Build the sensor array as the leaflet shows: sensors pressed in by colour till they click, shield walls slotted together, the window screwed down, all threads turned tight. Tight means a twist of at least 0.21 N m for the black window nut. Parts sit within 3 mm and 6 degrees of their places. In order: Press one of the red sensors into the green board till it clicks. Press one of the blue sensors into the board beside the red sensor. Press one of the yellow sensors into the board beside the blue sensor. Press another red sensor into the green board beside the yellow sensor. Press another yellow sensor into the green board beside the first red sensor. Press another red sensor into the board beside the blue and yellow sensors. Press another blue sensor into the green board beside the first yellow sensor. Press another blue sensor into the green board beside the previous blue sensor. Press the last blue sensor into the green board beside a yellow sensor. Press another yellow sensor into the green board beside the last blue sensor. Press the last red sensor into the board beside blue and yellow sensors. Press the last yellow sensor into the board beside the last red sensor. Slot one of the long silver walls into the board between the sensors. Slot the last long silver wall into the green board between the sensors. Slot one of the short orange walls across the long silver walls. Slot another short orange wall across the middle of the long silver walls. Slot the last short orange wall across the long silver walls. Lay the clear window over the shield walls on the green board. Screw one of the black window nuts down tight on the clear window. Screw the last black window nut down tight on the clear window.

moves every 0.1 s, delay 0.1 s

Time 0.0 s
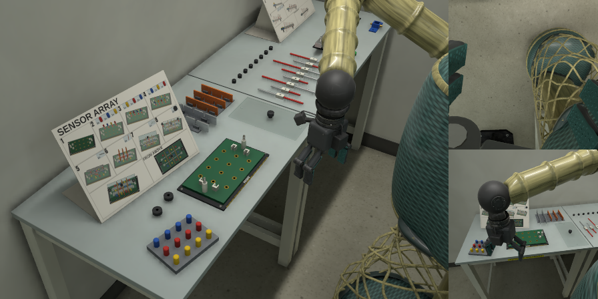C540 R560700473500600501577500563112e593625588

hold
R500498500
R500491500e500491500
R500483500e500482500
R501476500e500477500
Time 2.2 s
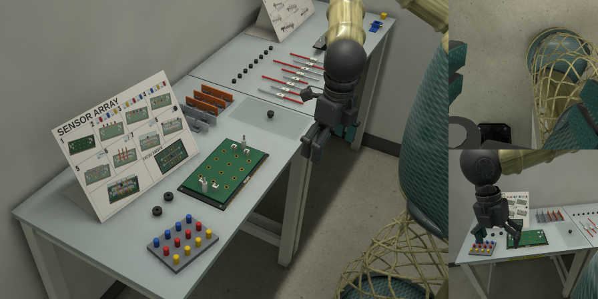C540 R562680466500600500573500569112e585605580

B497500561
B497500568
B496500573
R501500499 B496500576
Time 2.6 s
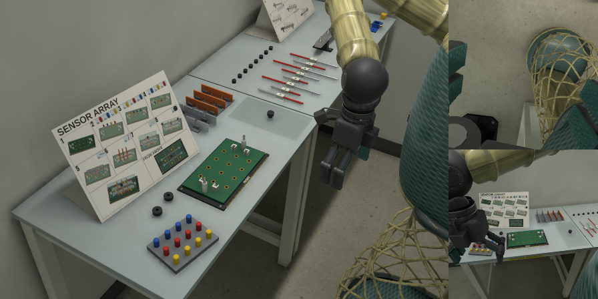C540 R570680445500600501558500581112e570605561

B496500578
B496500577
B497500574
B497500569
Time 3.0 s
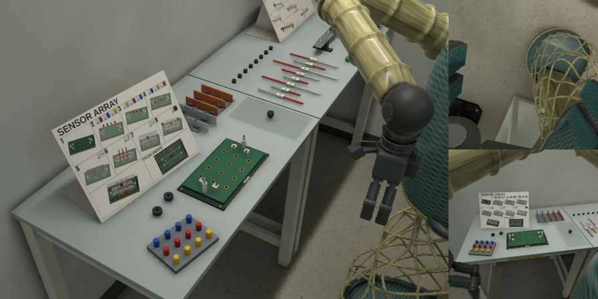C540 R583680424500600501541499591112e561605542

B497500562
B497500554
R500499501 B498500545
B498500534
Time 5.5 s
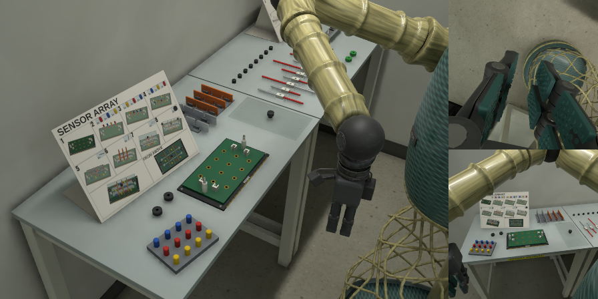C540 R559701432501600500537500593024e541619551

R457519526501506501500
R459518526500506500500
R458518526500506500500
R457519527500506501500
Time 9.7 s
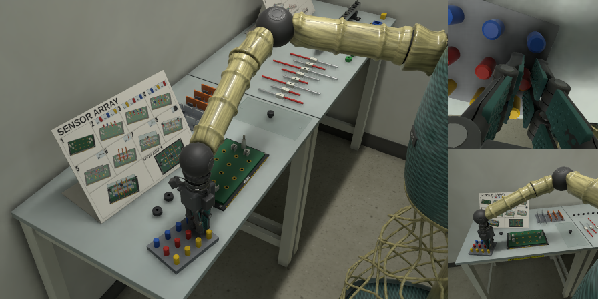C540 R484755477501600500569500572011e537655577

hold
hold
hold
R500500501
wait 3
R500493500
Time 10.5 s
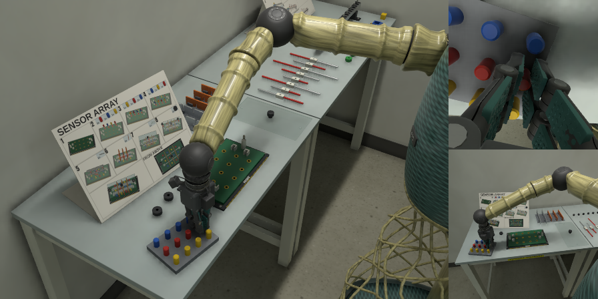C540 R484755477500600500569500572011e537655577

R500483500500501500500
R500469503500503500500
R500461508500505500500
R500464521500508500500
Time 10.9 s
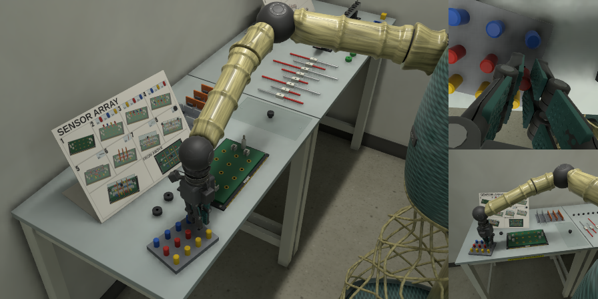C540 R483745478500600500571500570011e538648580

R500473535500511500500e511486532
R499485546500512500500e514493540
R499494551500511499500e515494539
R499499551500511499500e516495538
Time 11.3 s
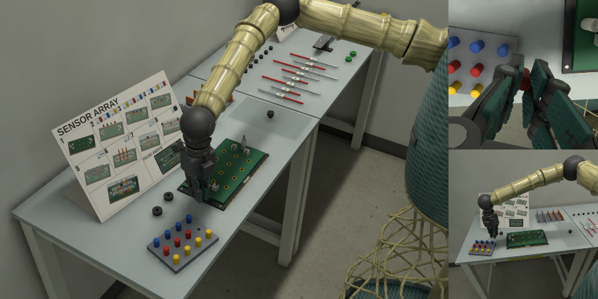C540 R483735494499600500582501558011e544643596

R499499550500512499500e517497537
R499500551500512500500
R499501552501512500500
R499503549501511500500
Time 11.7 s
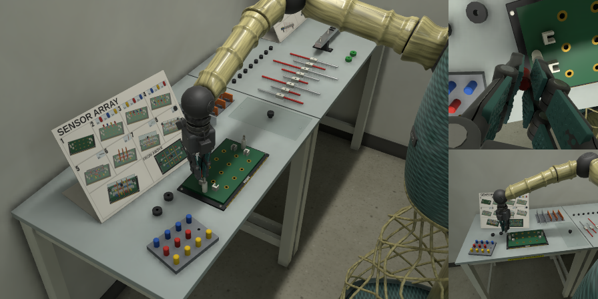C540 R483735514500600499589501545011e551642608

R499505544500510500500
R499508531500508499500
R500510517500505499500
R500507505501502500500
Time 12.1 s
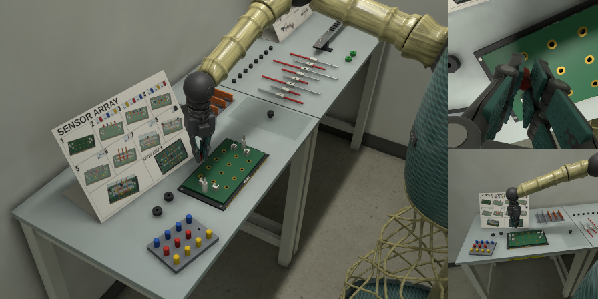C540 R483737533500600499595500531011e558643620

hold
hold
R500499500
hold
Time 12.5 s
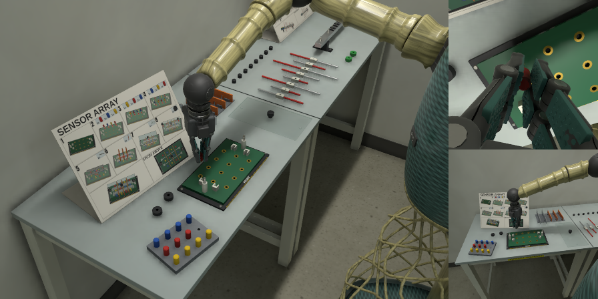C540 R483739534500600500596500529011e558643620

hold
hold
hold
hold
R500506498
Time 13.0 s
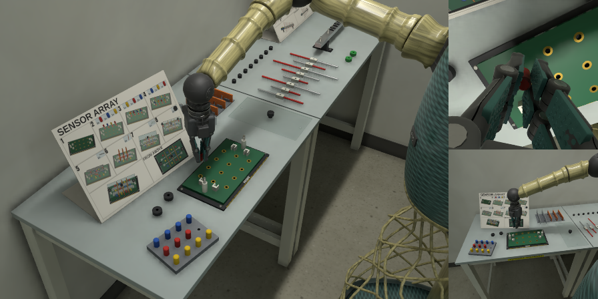C540 R483739534500600500596500529011e558643621

R500513496
R501520494
R501524494
R501522496500501500500
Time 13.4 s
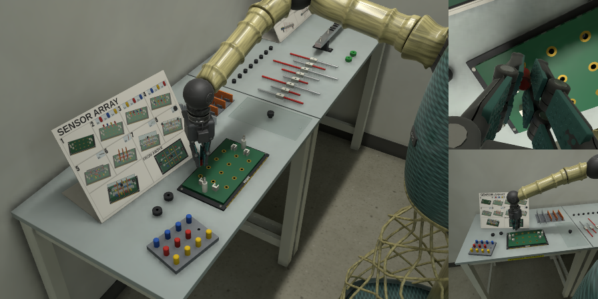C540 R483744533500600500596500529011e557645619

R500516498500502501500
R500511499500504501500
R501507500500505500500
R500506500500506500500
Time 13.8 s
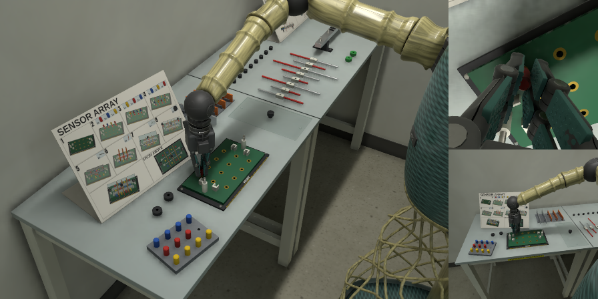C540 R483752532500600500597500525011e555649617

R501508500500506500500
R500508500
R501507500
hold
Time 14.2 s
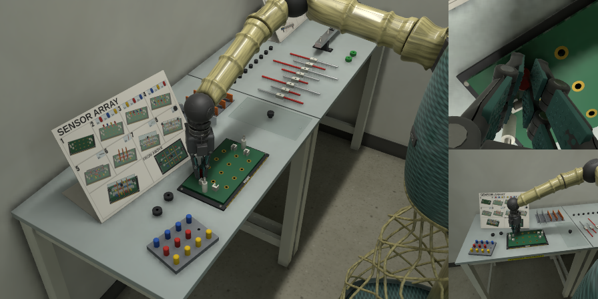C540 R483754531500600500598500519011e554650617

hold
R501505501
R501502501
R501499501
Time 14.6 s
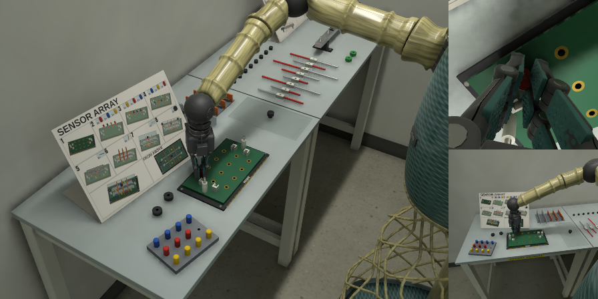C540 R483754531500600500598500519011e555650617

R501497500e501502502
hold
R501496500
hold
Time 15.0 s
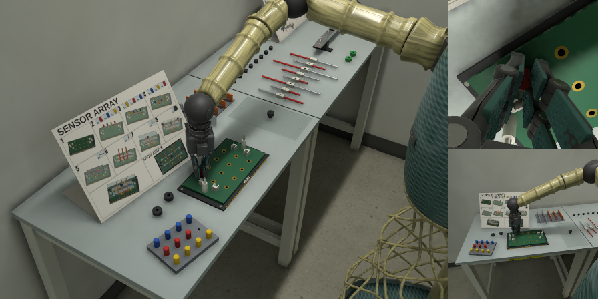C540 R483754531500600500598500519011e555651618

hold
R501496500500500500513
hold
hold
R500500500
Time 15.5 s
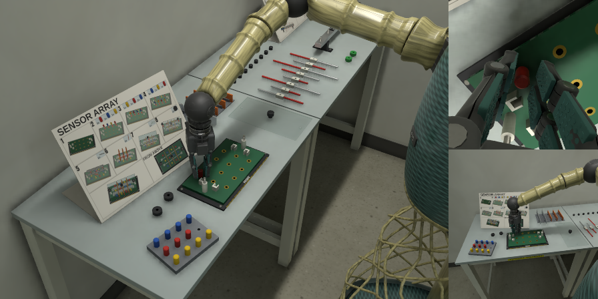C540 R483753532500600500598500519024e555650618

R500497500
R500490500
R500479499500499500500
R500468499500498500500
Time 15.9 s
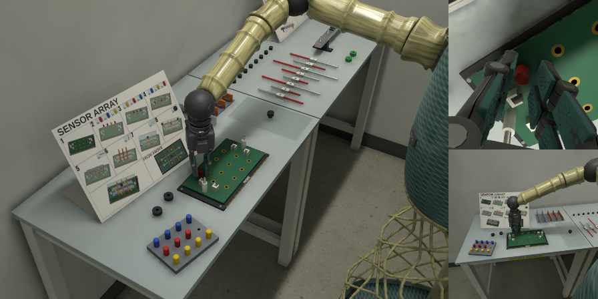C540 R483748532500600500598500519024e556648618

R499466491500495500500
R497471478500491500500
R496480465501487499500
R494489456501485499500
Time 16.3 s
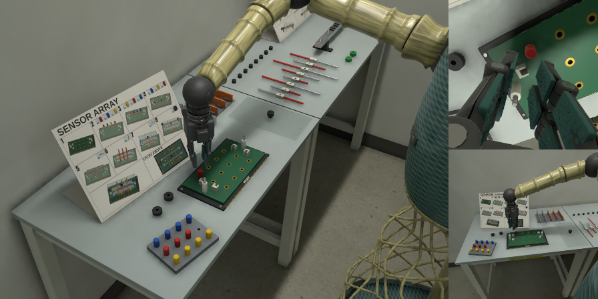C540 R482737526500600500596500529024e555643616

R493495451500484500500
R494498451500485500500
R494500452500485500500
R494502451500484501500
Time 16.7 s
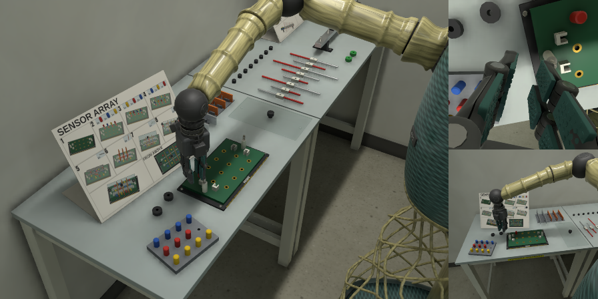C540 R479735505501600500587499550024e547642601

R494507454499485501500
R495514460499486500500
R496518472500488500500
R498518486500492501500
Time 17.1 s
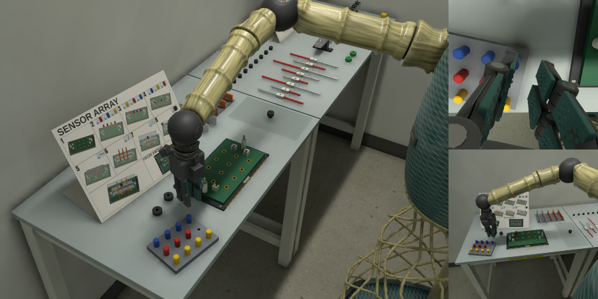C540 R476740485501600500572499570024e539648582

R500512496500496501500
R501505500
hold
hold
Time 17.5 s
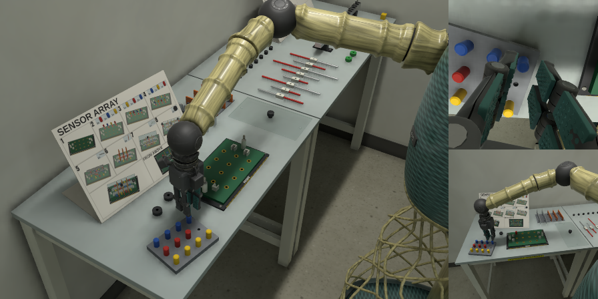C540 R476743484500600500569500572024e539650581

hold
R500506501
R500512501
R500519500
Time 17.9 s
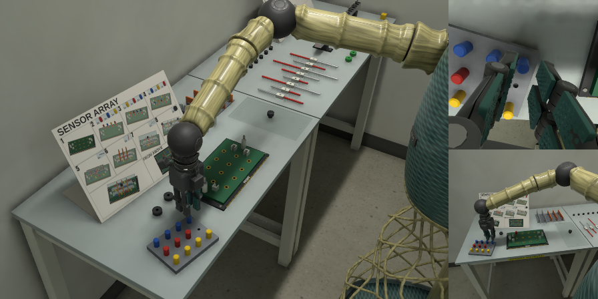C540 R476746484500600500569500572024e538651581

R500522499
R500520500
R500514500
R500507500
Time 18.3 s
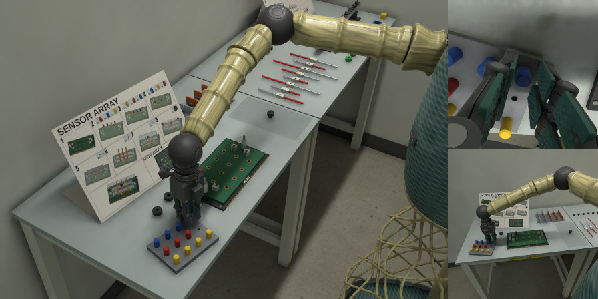C540 R476754484500600500569499572024e538656580

R500502500
hold
R500500500499500500476
hold
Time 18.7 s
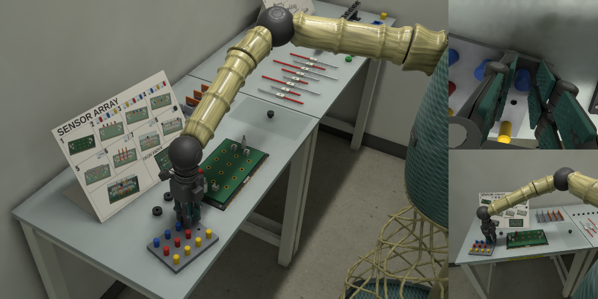C540 R476755484500600500569500572018e538656580

hold
hold
hold
hold
R500491500
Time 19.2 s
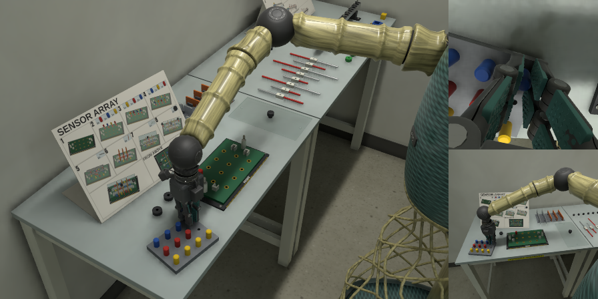C540 R476755484500600499569500572011e538656580

R500480501
R501466504501498500500e504484509
R504459511501497500500
R507464526500496500500
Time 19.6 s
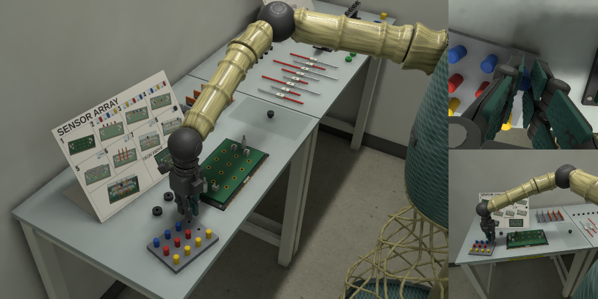C540 R476747485500600500568500573011e539652582

R509475541500495500500
R511487550500494499500
R511496553500494499500
R512500554500495499500
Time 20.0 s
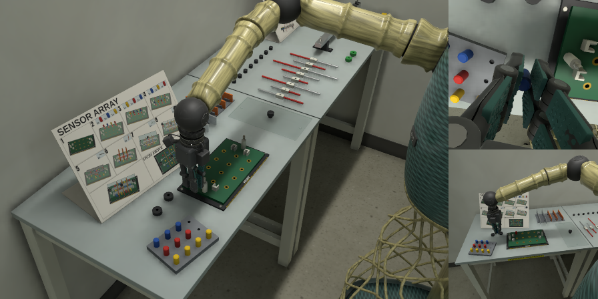C540 R481735504500600500562500578011e547644602

R512500555500495499500
R512500555500495500500
R512503553501495500500
R511512548501495499500
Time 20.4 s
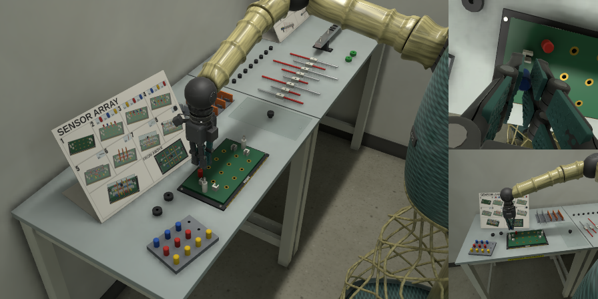C540 R486735527499600499556501583011e559643621

R509520540501495499500
R505522524500496500500e510513516
R502519509500497500500e504513508
R500511502
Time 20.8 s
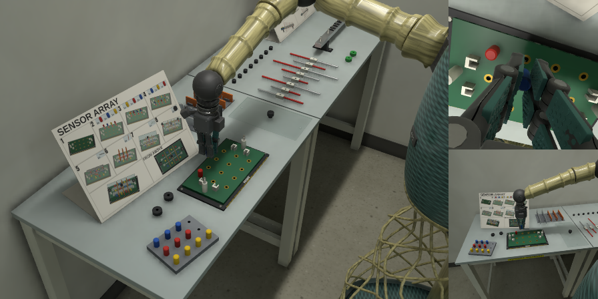C540 R489743542500600499550501587011e564648629

R500503499
hold
hold
R500507499
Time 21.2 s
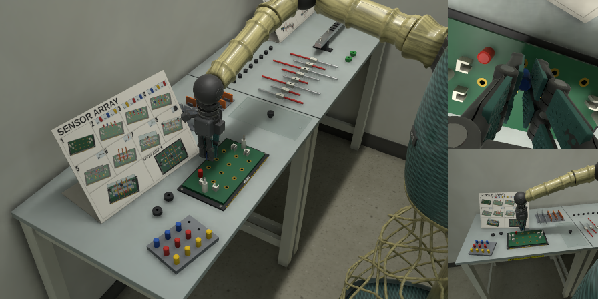C540 R489745542500600500549500587011e564649629

R499514499500501500500
R499517499500503500500
R499515500500505500500
R500511500500510500500
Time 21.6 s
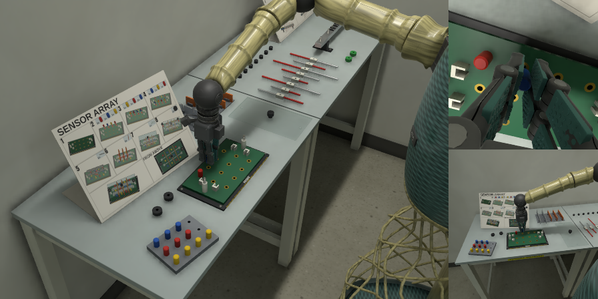C540 R489750542500600500551500586011e563651628

R501507500500515500500
R501506500500517500500
R500506500500515500500
R500506500500509500500
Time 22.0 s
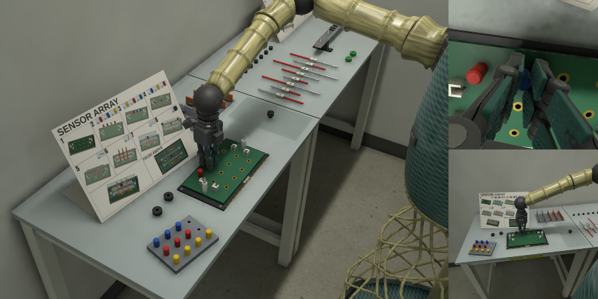C540 R489754542500600500569500572011e562653628

R500508500
R500509500
hold
R500505500500500500500
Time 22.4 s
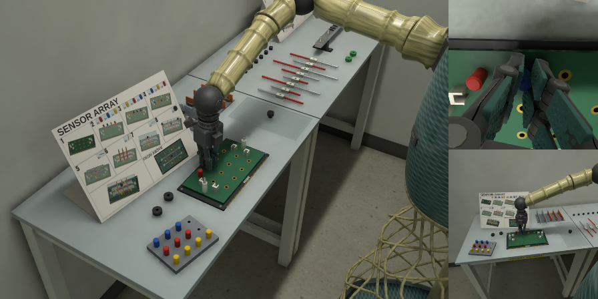C540 R489754542500600500573500568011e562653627

R500503500
R500500500
R500498500
R500497500
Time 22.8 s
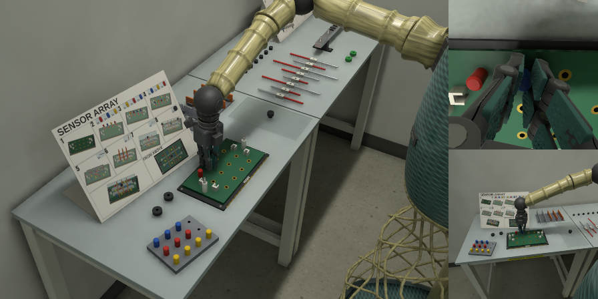C540 R489754542500600500573500568011e562652628

hold
hold
R500497500500500500513
hold
hold
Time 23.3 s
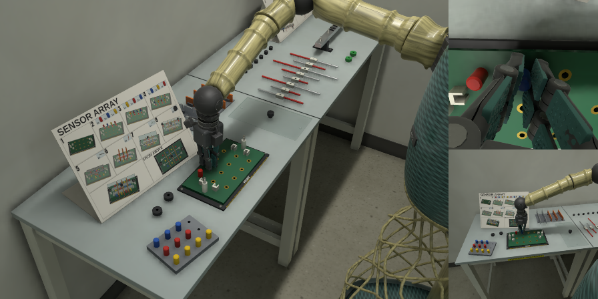C540 R489754542500600500573500568015e562652628

hold
R500496500
R500487500
R501475498
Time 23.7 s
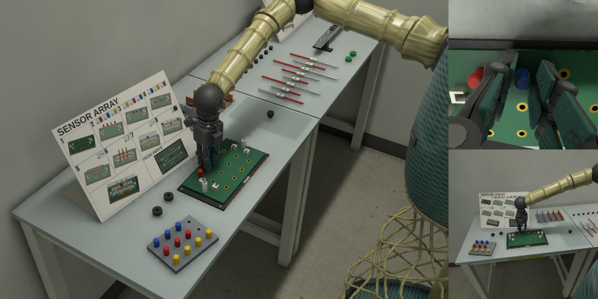C540 R489753542500600500573500568024e562652628

R501464495e503485501
R500463484500499500500e499486496
R501472467
R501483453
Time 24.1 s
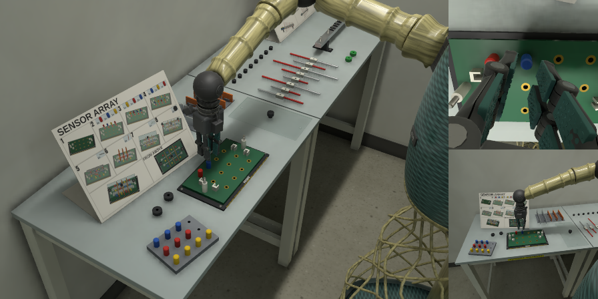C540 R489738537499600500573501569024e561644625

R502493446500499499500
R502498444
R502500444500499500500
R502500444
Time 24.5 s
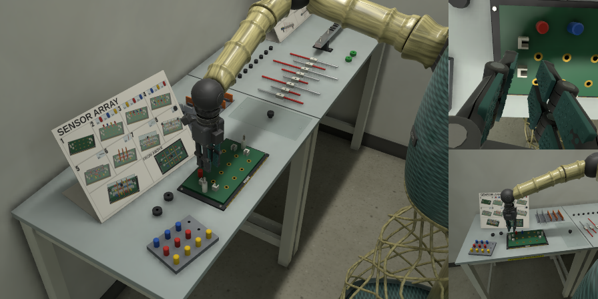C540 R490735514500600500572500570024e551643609

R502500444500498500500
R502500444e482505460
R502500444
R502505447499499501500
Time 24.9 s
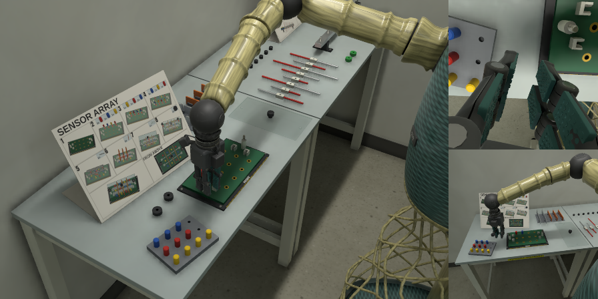C540 R490735490501600500570499571024e542644590

R502511450
R502517462
R501519480500499500500
R500515494
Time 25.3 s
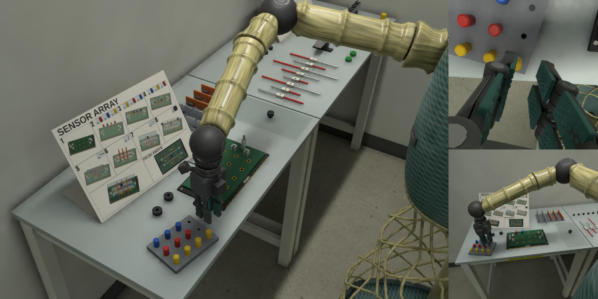C540 R491739472500600500570500572024e538647578

R499507500
hold
hold
R501506500
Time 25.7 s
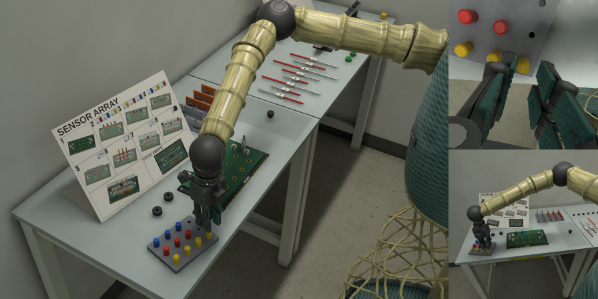C540 R490743470500600500569500572024e537649575

R500512501
R500519501
R500521500
R501519499
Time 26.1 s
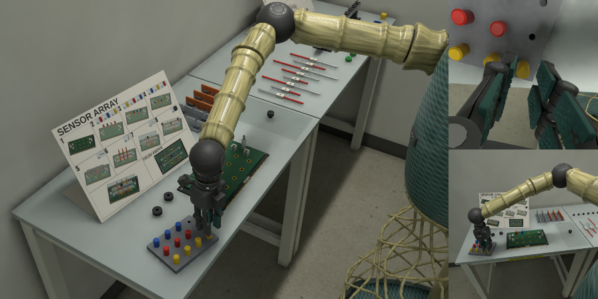C540 R490748471500600500569500572024e537652575

R501514499
R500508500
hold
hold
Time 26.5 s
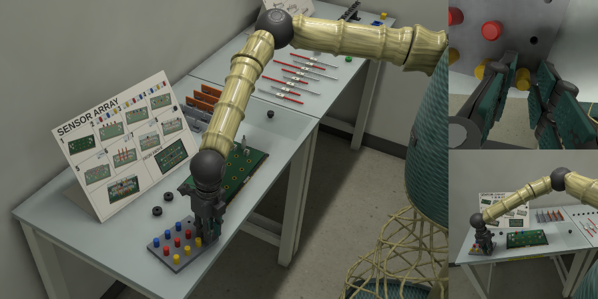C540 R491755471500600500569500572024e536656574

R501499500500500500476
hold
R500500500
hold
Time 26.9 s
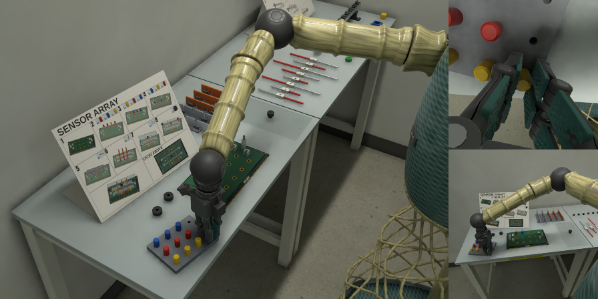C540 R491755471500600500569500572012e536655574

hold
hold
R500492500
R500481500
R500467504500501501500
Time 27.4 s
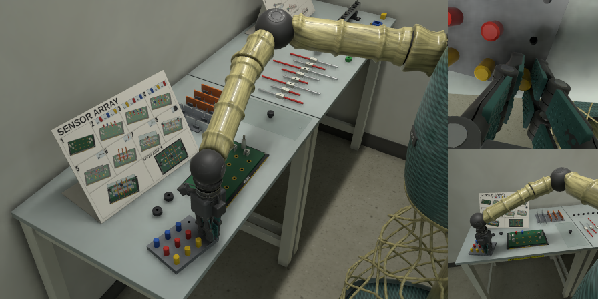C540 R491752471500600500569500572011e537653575

R501459511500503500500
R502463526500504499500
R503475541500504499500
R502487551500504500500
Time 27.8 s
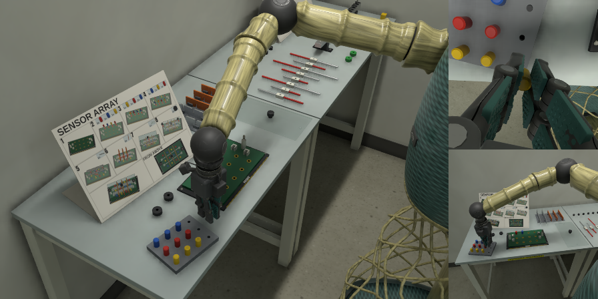C540 R491737478500600500572500569011e541644586

R502495555500504500500e517497546
R503500555500504499500
R503501554500504499500
R503500554501504499500
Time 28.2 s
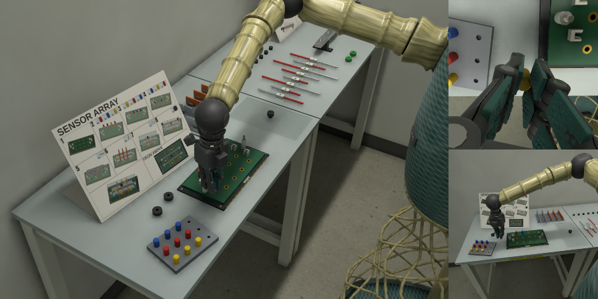C540 R492735499499600499576501565011e547643601

R503500554501504500500
R503500554501504500500
R503499554500504499500
R503500554500504499500e527503538
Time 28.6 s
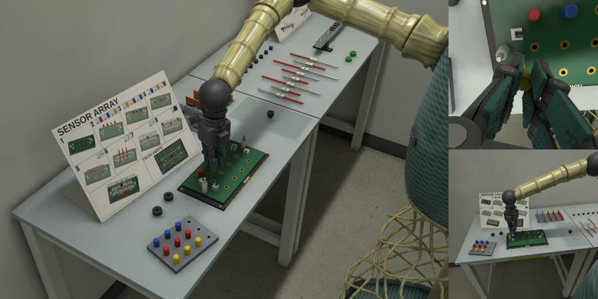C540 R494735526500600500580501560011e560641623

R502503553501504500500e527506536
R502512548501504500500e523508529
R502520540500504500500
R501522524
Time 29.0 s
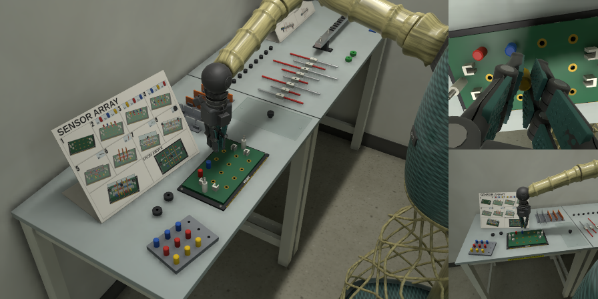C540 R495737546500600499583500556011e569644634

R501518509501501500500
R500510501501501500500
R500504499
hold
